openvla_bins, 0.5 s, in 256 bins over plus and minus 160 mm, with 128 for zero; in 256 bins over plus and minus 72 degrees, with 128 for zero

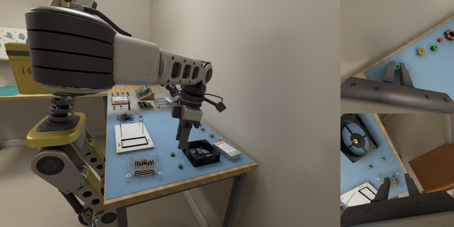R 32 84 473, -19 92 34, 9 36 -93, 40. L 105 -25 1147, 50 87 6, -42 31 -85, 15. Base. Camera 399, 5 -93 -36

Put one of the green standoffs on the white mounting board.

128 128 128 128 128 128 92 92 107 80 129 139 135 1 128 128 128
